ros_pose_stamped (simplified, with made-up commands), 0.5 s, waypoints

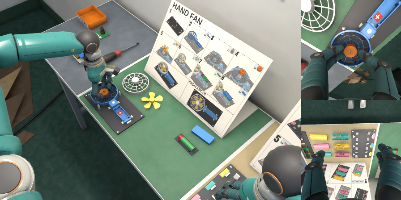R 423 -118 214, 0 0 -100, 0 100 0, 126, tips 0 -75 146, 12 74 147, -12 74 147. L 454 513 44, 2 0 -100, -83 -55 -2, 34, tips 0 26 145, 12 -25 147, -12 -25 146. Base. Camera 190 -123 814, 37 49 -79, 76 -65 -5
right_pose: {position: {x: 0.4231, y: -0.1177, z: 0.2139}, orientation: {x: 0.000, y: 1.000, z: 0.000, w: 0.000}}
right_gripper: {position: 0.1261}
right_thumb: {thumb_x: 0.0000, thumb_y: -0.0749, thumb_z: 0.1456}
right_index: {index_x: 0.0115, index_y: 0.0736, index_z: 0.1467}
right_middle: {middle_x: -0.0115, middle_y: 0.0736, middle_z: 0.1467}
left_pose: {position: {x: 0.4541, y: 0.5131, z: 0.0441}, orientation: {x: -0.881, y: 0.473, z: -0.009, w: 0.004}}
left_gripper: {position: 0.0343}
left_thumb: {thumb_x: 0.0000, thumb_y: 0.0264, thumb_z: 0.1454}
left_index: {index_x: 0.0115, index_y: -0.0255, index_z: 0.1468}
left_middle: {middle_x: -0.0115, middle_y: -0.0246, middle_z: 0.1463}
base: {forward: 0.0000, left: 0.0000, turn_left: 0.000}

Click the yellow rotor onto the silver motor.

right_pose: {position: {x: 0.4231, y: -0.1177, z: 0.2140}, orientation: {x: 0.000, y: 1.000, z: 0.000, w: 0.000}}
left_pose: {position: {x: 0.4880, y: 0.4749, z: 0.0726}, orientation: {x: -0.969, y: 0.245, z: -0.007, w: 0.003}}
left_gripper: {position: 0.0328}
left_thumb: {thumb_x: 0.0000, thumb_y: 0.0259, thumb_z: 0.1454}
left_index: {index_x: 0.0115, index_y: -0.0249, index_z: 0.1468}
left_middle: {middle_x: -0.0115, middle_y: -0.0240, middle_z: 0.1462}
base: {forward: -0.0001, left: 0.0000, turn_left: 0.000}
